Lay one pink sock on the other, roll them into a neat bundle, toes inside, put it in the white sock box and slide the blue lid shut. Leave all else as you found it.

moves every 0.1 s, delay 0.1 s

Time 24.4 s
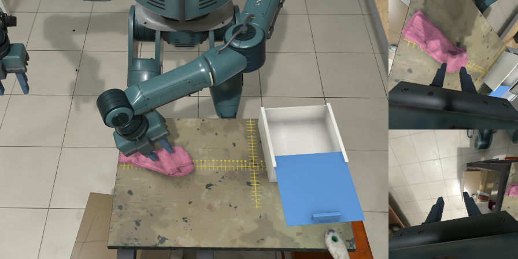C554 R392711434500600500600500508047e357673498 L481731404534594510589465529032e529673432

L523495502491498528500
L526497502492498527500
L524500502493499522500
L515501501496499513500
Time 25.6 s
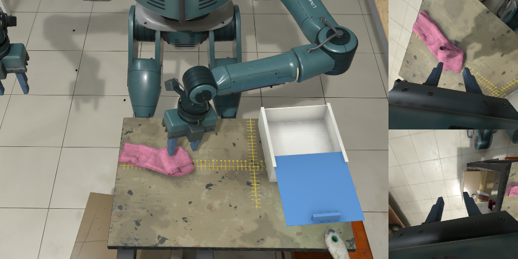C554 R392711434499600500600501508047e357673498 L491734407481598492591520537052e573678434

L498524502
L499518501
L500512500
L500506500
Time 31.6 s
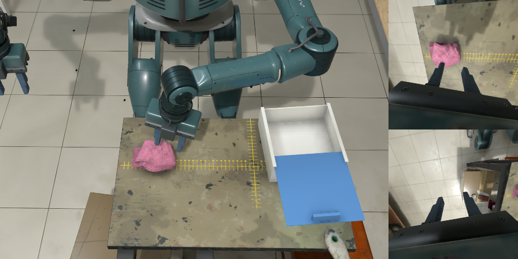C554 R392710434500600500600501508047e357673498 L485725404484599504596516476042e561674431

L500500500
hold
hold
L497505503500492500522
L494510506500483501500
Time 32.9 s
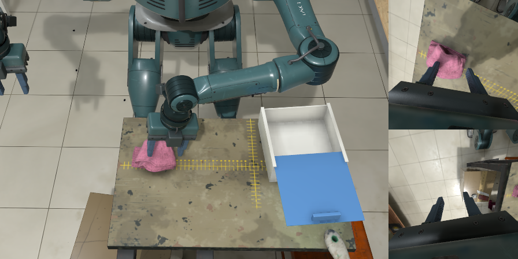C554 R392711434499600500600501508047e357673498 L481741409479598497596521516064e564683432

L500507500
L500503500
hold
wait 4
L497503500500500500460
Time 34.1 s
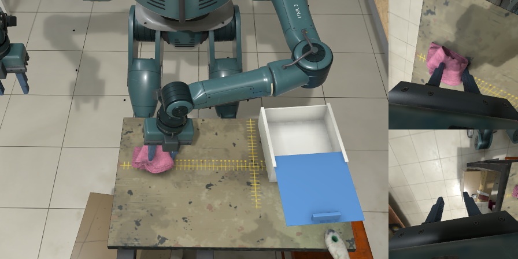C554 R392710435499600500600501507047e357673498 L478744409479598496596521516037e562685431

L492504499501500499490
L494504499500500499490
L495504499500500499490
L498505500501500499491
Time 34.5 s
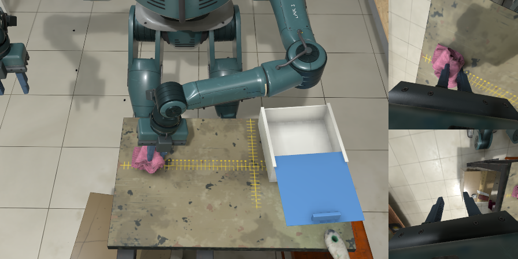C554 R392710435499600500600501508047e357673498 L475744408479598496596522516017e558685431

L499505500501500499492
L500506500501500500493
hold
hold
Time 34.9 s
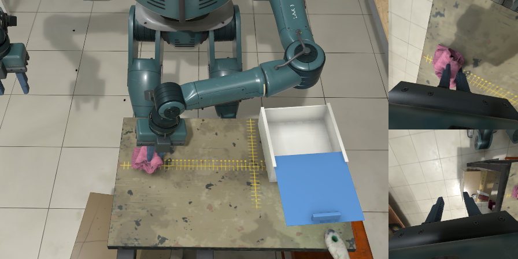C554 R392710435499600500600501508047e357673498 L474744408479598496596522517013e557685431

hold
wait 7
L509504501
L518502501500500499500
L525499501501501497500
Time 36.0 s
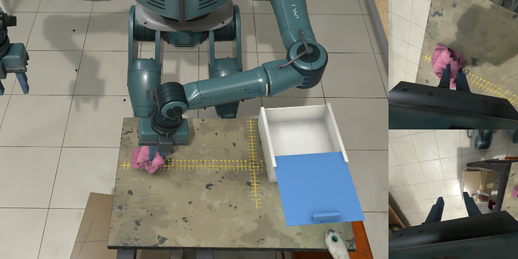C554 R392711435500600500600500507047e357673498 L476743408478598496596522516013e559685431

L526495502502501493500
L520490501502501488500
L511486501502503483500
L498483501503504480500
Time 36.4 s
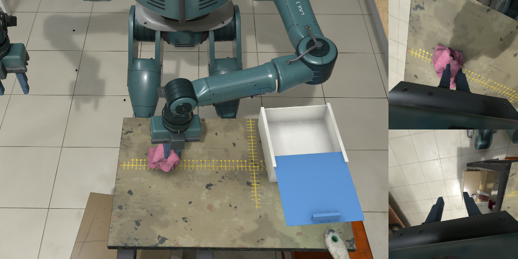C554 R392710434499600500600501508047e357673498 L486739408494600499599506514012e560680431

L489483501503505478500
L484487501502507477500
L483491501501508478500
L482497501500509481500
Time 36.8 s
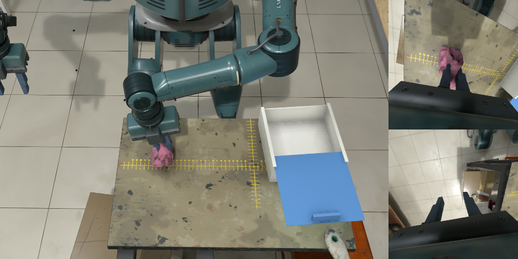C554 R392710434499600500600501508047e357673498 L481734409523597502597477506012e542674430

L482502501500509485500
L483506501500507489500
L483508501499506493500
L485508501
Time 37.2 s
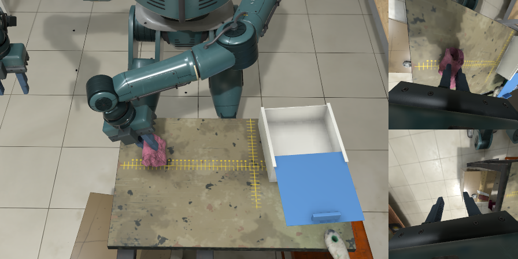C554 R392710434499600500600501508047e357673498 L473735409542591499591458496011e521674434

L489507501
L494504500
hold
L500500500
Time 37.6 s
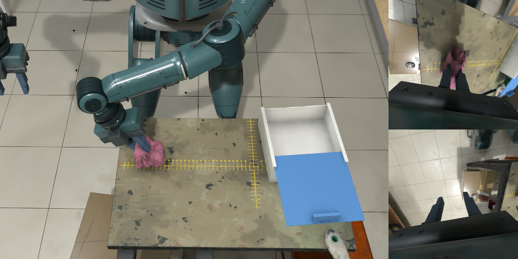C554 R392710434499600500600501508047e357673498 L469737410543590497590457494011e514676437

hold
hold
hold
L500499500500500500540
L499497500500500500540
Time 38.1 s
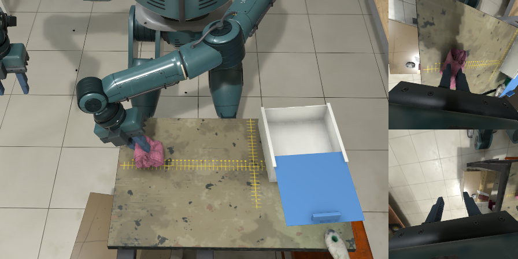C554 R392710434499600500600501508047e357673498 L469737410543590497590457494014e514675437

L497494500501500500536
L495492501501500502500
L494489501500500504500
L494486500500500506500
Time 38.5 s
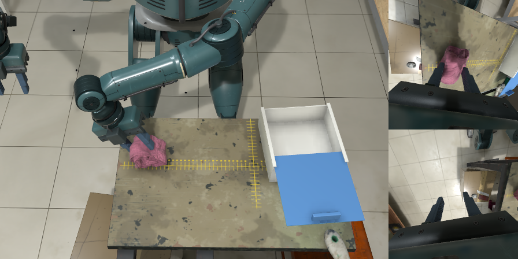C554 R392711434499600500600501507047e357673498 L468735410542591498590458494047e514674438

L495483500501500510500
L497481500501500513500
L503482499501499516500
L509484499501497519500
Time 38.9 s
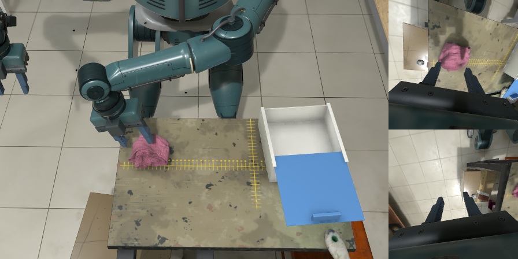C554 R392711434500600500600501508047e357673498 L466728410529596498595471494056e520670435

L514490499501495519500
L515495500501494517500
L510498500501496510500
L504499500
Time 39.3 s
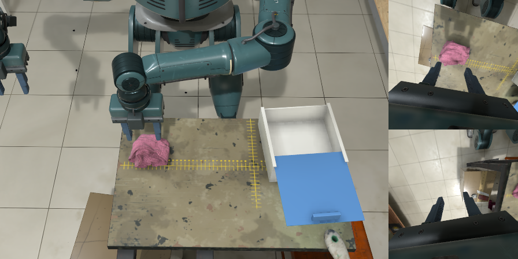C554 R392710434500600500600500508047e357673498 L471723410500600500600500500056e544670430

hold
hold
hold
L500504503500500500540
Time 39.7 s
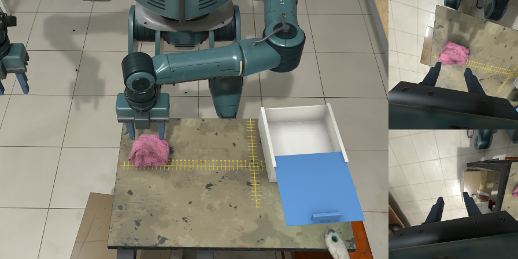C554 R392710434499600500600501507047e357673498 L472723410500600500600500501056e544671430

L499508506500501500540
L499515506500501500540
L499522504500500500540
L500529502500500500500
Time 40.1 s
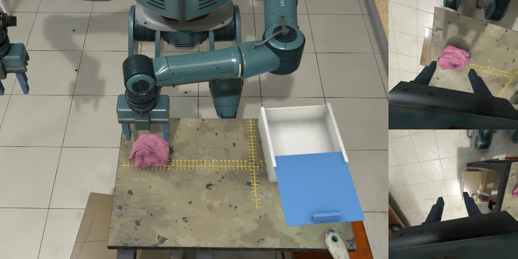C554 R392710434499600500600501508047e357673498 L471727412500600500600500500081e544672430

L500532501
L500530500
L500527500
L500521500
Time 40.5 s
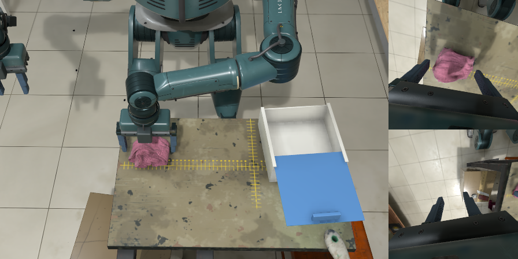C554 R392710434499600500600501508047e357673498 L471740412500600500600500500107e544679430

L500514500
L500507500
hold
hold
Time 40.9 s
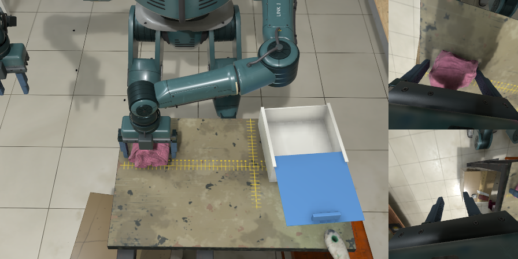C554 R392711434499600500600501508047e357673498 L472746412500600500600500500107e543682430

hold
L500500500500500500460
L500500500500500500460
L500500500500500500460
L500500500500500500460
L500500500500500500490
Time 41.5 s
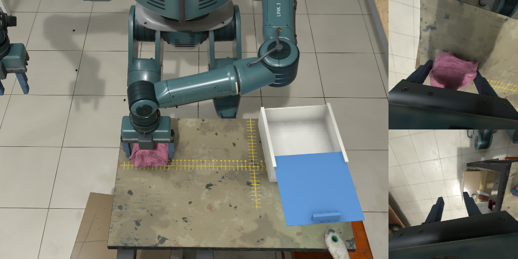C554 R392711434499600500600501508047e357673498 L472746412500600500600500500085e543682430

L500500500500500500490
L500500500500500500490
L500500500500500500490
L500500500500500500490
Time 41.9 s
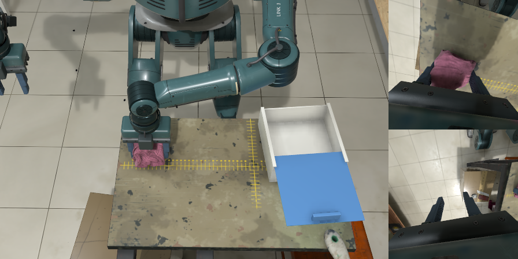C554 R392711434499600500600501508047e357673498 L472746412500600500600500500065e543682430

L500500500500500500490
L500500500500500500490
L500500500500500500490
L500500500500500500490
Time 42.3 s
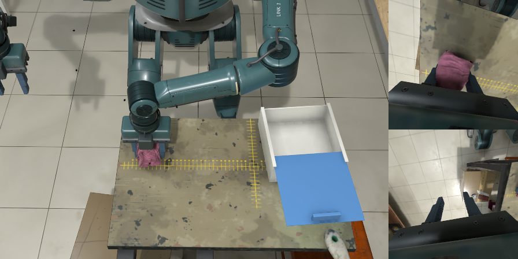C554 R392711434499600500600501508047e357673498 L472746412500600500600500500049e543682430

L500500500500500500490
hold
L500500500500500500497
hold
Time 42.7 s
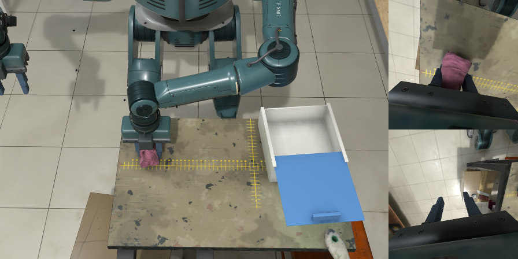C554 R392711434499600500600501508047e357673498 L472746412500600500600500500035e543682430

hold
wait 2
R500500500500500500460 L500491500
R500500500500500500460 L500481500500500499500
R500500500500500500460 L503472500500500498500
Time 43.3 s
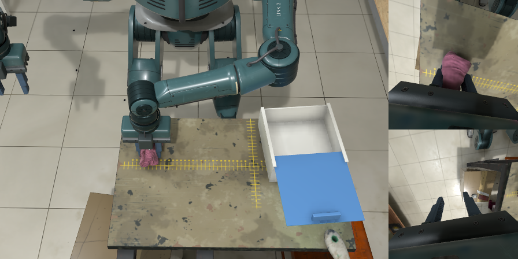C554 R392711434499600500600501508041e357673498 L472743412500600500600500500032e544680430

R500500500500500500463 L507467501500499497500
L514464501500499496500
R502500500 L521464502500499495500
R510501498 L530468502500499495500
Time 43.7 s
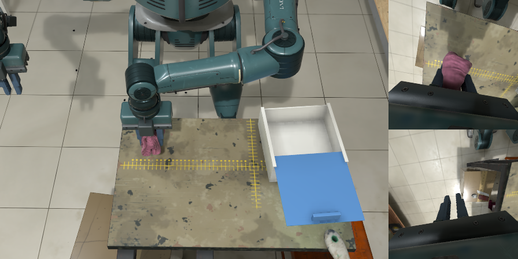C554 R392711434499600500600501507010e357673498 L475731412504600500600496501032e545674430

R521502495 L536474503501499494500
R531503493 L544484504501498494500
R537504492 L549492505501498495500
R543504490e510497464 L554496505500499495500e525498504
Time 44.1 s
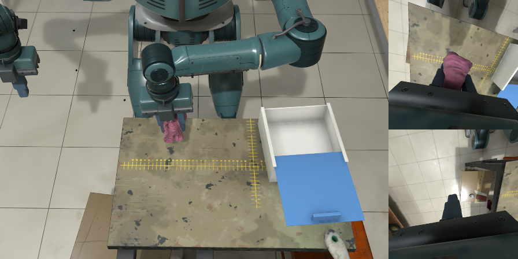C554 R400711433499600500600501508000e358673491 L490720414512599501599488503032e556667430

R547504489 L555499505500499494500e543496511
R548503489 L556500505500499495500e546494515
R549504490 L557500505501499495500
R548505490 L556500505501499495500e540492520
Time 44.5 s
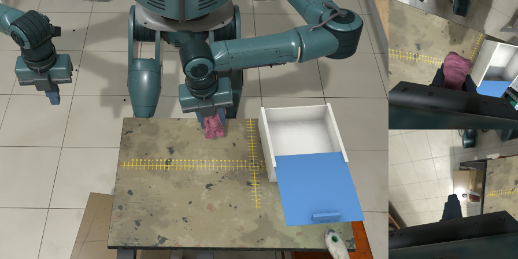C554 R423713427499600500600501508000e366672470 L516718416520598501598480505032e580665437

R548505489 L556500505501499495500e540487524
R548504489 L555499505500499495500e537492525
R548505490 L555500505500499495500e537500527
R548505490 L555500505500499495500e533501528
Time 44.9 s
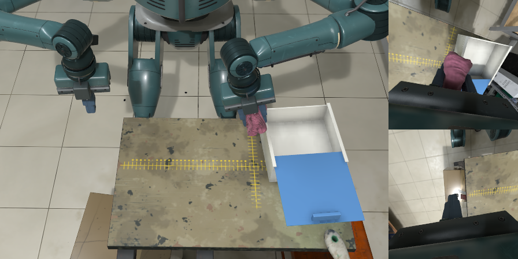C554 R443715423499600500600501507000e379672452 L541719418526596502596474506032e597662448

R548504489 L553499505501498495500
R545504490 L546499505501499495500
R541504491 L536500504500499496500
R535503492 L520500502
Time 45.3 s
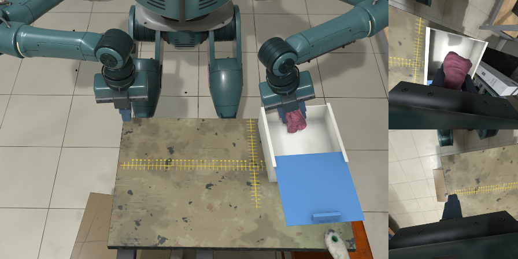C554 R463717418499600500600501508000e395672440 L562719421533595503594467507032e608663459

R529502494 L507500500500500499500
R517502496
L499499500
hold
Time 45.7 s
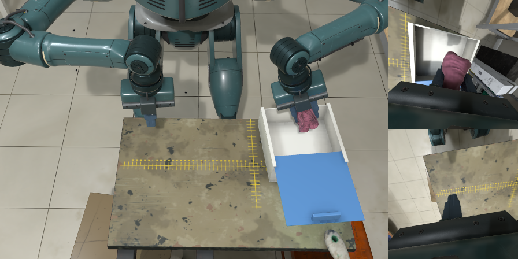C554 R474718416499600500600501507000e403672436 L565719421534594503594466507032e609663460

hold
hold
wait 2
L500510500
L500521500
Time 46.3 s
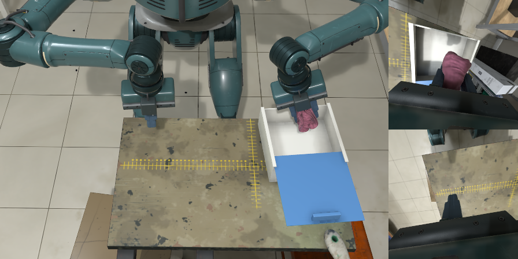C554 R473718416500600500600500508000e402672436 L565719421534594503594466508032e609664460

L501528500
L501530500
L502530501
L504526501
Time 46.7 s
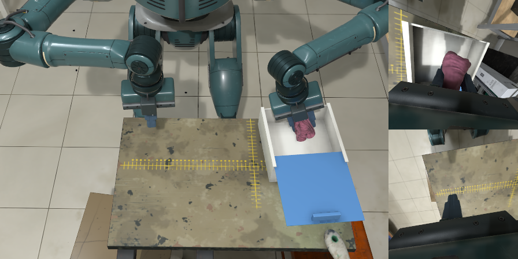C554 R473718416500600500600500508000e402672436 L566731421534594503594466508032e609669459

L506521501
L508516501
L508513500
L507510500
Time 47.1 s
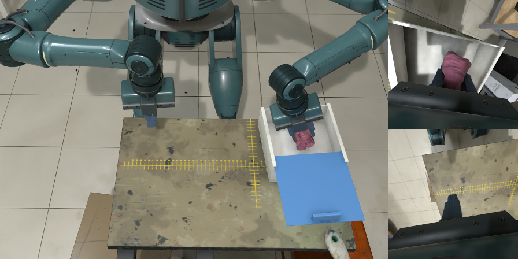C554 R473718416500600500600500508000e402672436 L568739421534594503594466508032e610672460

L504506501
hold
hold
hold
